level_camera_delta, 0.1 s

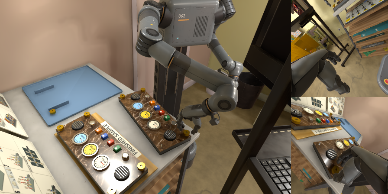R 185 587 563, 1 100 0, -84 1 54, 34, tips 17 22 123, 26 72 125, 6 72 124, -13 40 67. L 524 751 969, 0 100 0, 27 0 96, 80, tips 17 2 123, 28 -94 124, 6 -95 125, -17 -96 121. Base. Camera 1533, 1 60 80, 100 -1 0

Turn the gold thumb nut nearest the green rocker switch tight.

R500504500500500500498t500503500i499497500m500498500r500501500 L500500500500500500501t500500500m500501500r500500500 B500500500
